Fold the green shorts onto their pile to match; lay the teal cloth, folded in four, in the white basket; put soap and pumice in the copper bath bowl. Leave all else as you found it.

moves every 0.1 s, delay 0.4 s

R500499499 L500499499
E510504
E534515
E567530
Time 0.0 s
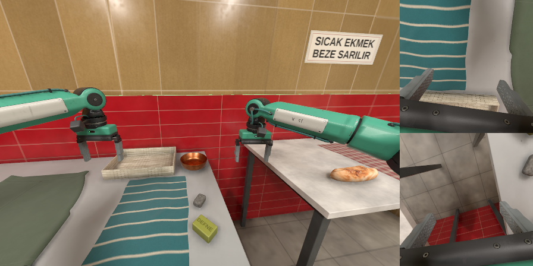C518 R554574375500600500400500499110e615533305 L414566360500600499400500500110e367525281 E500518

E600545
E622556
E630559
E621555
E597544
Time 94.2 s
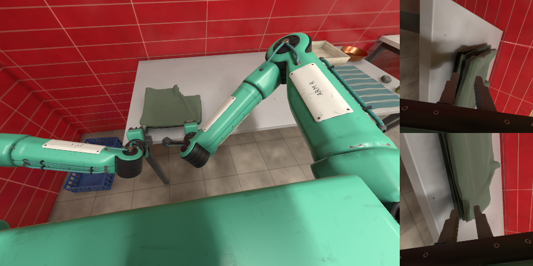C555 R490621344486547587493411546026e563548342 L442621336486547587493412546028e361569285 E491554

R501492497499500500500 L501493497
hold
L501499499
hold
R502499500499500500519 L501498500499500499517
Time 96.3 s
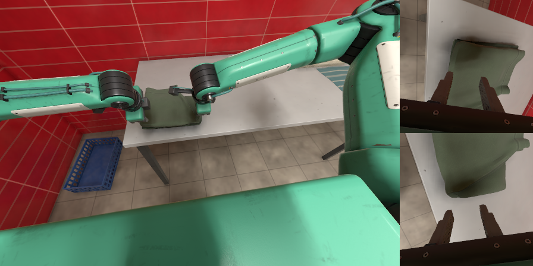C555 R502603353494590543486456589045e594529333 L446603345493590543486457589045e363548289 E491554

R509489507487500497500 L503488507487500497500
R508489507488500498500 L503489506488500498500e511495510
R508490506489500498500 L503490505489500498500e512494510
R507491505491500498500 L503491504491500499500e510498509
R504494503495500499500 L502494502495500499500e508500507
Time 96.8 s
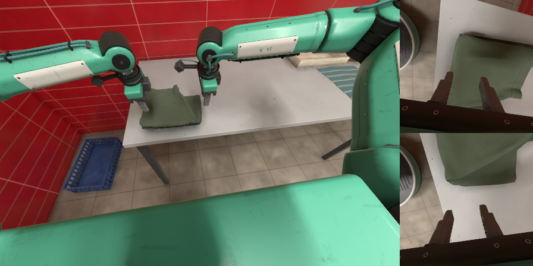C555 R507596359498599516484484598045e599527331 L449596349498599515484485598045e369543294 E491554

hold
L500499499500500500500
hold
hold
B500498500
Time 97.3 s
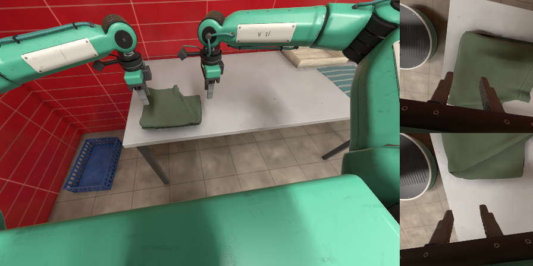C555 R510592361500600500484500599045e598528331 L450592352501600500484500599045e374541298 E491554

B501494500
R501499499 B502490500
B502486500
L501499499 B502481500
B503476500
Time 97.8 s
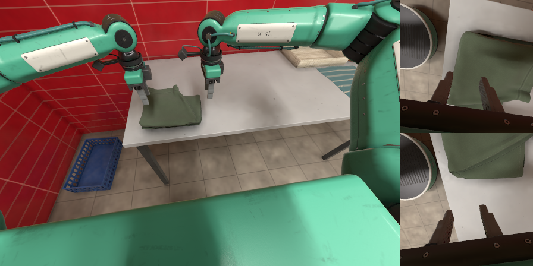C555 R510592362500600500484500599045e599528331 L450592352501600500484500599045e374541299 E491554

B504473500
B504469500
B504465500
B505461500
B506457500
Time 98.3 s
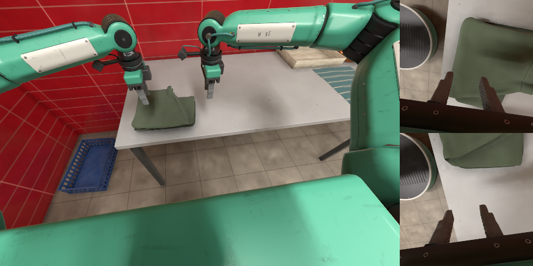C555 R510592362500600500484500599045e597528331 L450591352501600500484500599045e373541298 E491554

B506454500
B507451500
B507447500
B507444500
B508441500
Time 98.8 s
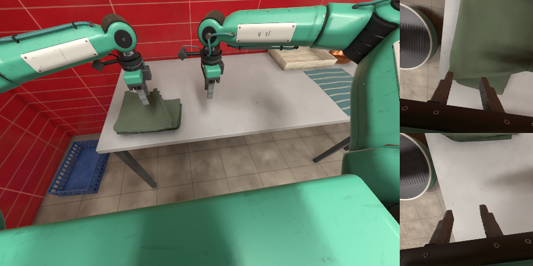C555 R510592362500600500484500599045e596528330 L450591352501600500484500599045e372541298 E491554

B508439500
B508436500
B509434500
B510432500
B509430500
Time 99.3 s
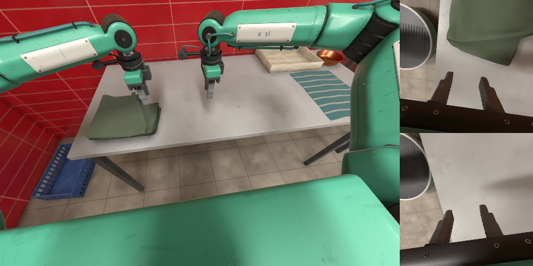C555 R510592362500600500484500599045e595528330 L450591352501600500484500599045e371541298 E491554

B509428500
B510427500
B510426499
B510425500
B510424500
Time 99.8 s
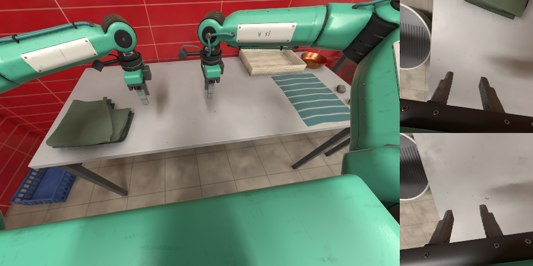C555 R510592362500600500484500599045e595528330 L450592352501600500484500599045e370541297 E491554

B510423500
B510423500
B510424500
B510425500
B510425500
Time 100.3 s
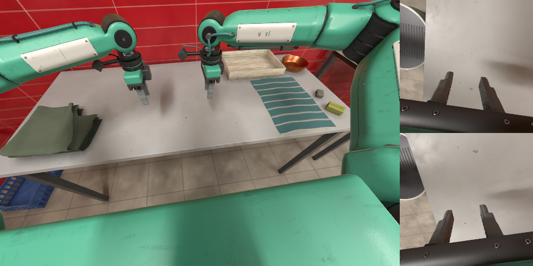C555 R510592362500600500484500599045e595528330 L450591352501600500484500599045e370541297 E491554

B510425500
B510426500
B509428500
B509430500
B509432500
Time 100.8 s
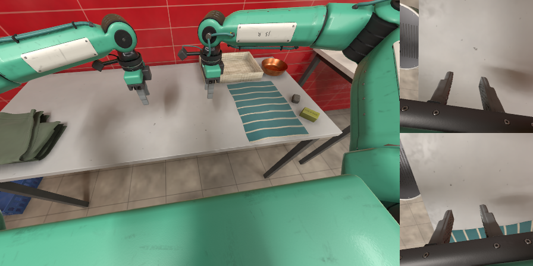C555 R510592362500600500484500599045e595528330 L450591352500600500484500599045e370541297 E491554

B509433500
B509435499
B508438500
B508441500
B507443500
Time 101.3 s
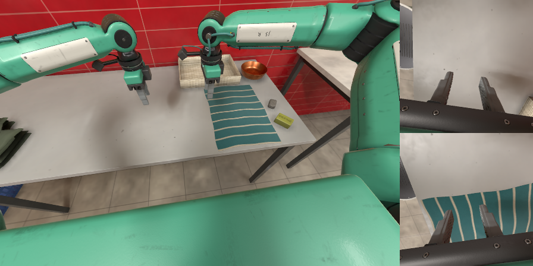C555 R510592362500600500484500599045e595528330 L450591352500600500484500599045e370541298 E491554

B507446500
B507450500
B507453500
B506456500
B505460500
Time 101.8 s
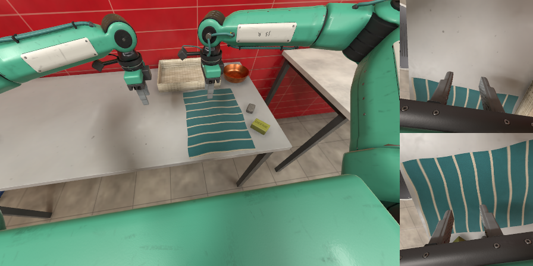C555 R510592361500600500484500599045e596528330 L450591352500600500484500599045e371541298 E491554

B504464500
B504468500
B504472500
B503476500
B503480500
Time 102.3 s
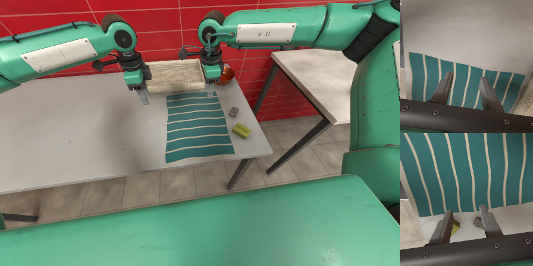C555 R510592361500600500484500599045e596528330 L450591352500600500484500599045e372541298 E491554

B502484500
B502489500
B501493500
hold
hold
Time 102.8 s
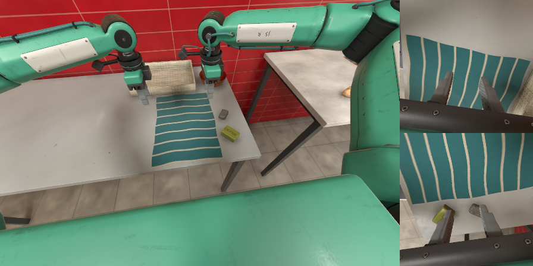C555 R510592362500600500484500599045e597528331 L450591352500600500484500599045e373541298 E491554

hold
R500510499 L499510499
R501521500 L500521500
R501529500 L500529501
R501531500 L500532502
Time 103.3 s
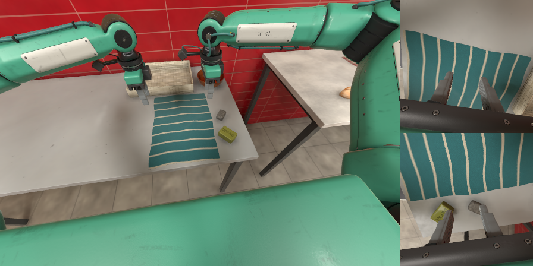C555 R510592361500600500484500599045e598528331 L450591352500600500484500599045e374541298 E491554

R501536499 L499537501
R501539500500501500500 L499540501e502518503
R501541500e497514504 L499541501501501500500e502517503
R501541500e495520505 L499540501
R500537500e495523505 L499538501
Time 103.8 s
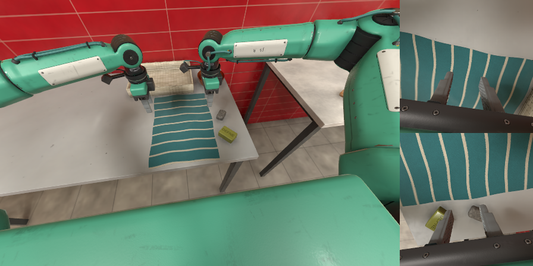C555 R511605362500600500484500599045e598534333 L450605353500600500484501599045e374547299 E491554

R500534500e495519504 L500534501
R501529501 L500529501
R501524500 L499524500
R501513499 L500514500
hold
